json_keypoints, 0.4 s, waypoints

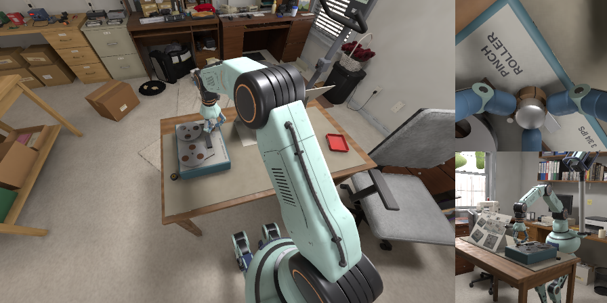R 582 137 105, 1 0 -100, -90 -43 -1, 30, tips 0 -23 132, 20 12 132, -19 12 132. Base. Camera 45 192 665, 55 -14 -82, -24 -97 0
{"arm": {"points": [581.7, 136.9, 224.6, 604.7, 148.2, 104.8, 560.0, 126.6, 104.5], "thumb": [0.0, -23.0, 132.4], "index": [19.9, 11.7, 132.2], "middle": [-19.2, 11.6, 132.1]}, "base": [0.0, 0.0, 0.000]}

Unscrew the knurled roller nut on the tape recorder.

{"arm": {"points": [581.7, 137.0, 223.7, 600.9, 147.0, 103.8, 563.7, 128.0, 103.5], "thumb": [0.0, -20.4, 132.6], "index": [14.4, 8.4, 132.3], "middle": [-16.7, 9.3, 132.2]}, "base": [0.0, 0.1, 0.000]}
